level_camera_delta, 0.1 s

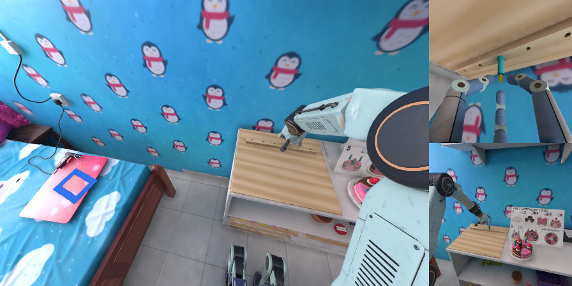R 378 519 474, 37 82 44, -40 -29 87, 28, tips 0 -21 147, 19 11 147, -19 11 147. Base. Camera 615, 0 77 64, 100 0 0

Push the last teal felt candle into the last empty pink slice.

R500522500t500499500i500500500m501499500 B500500500
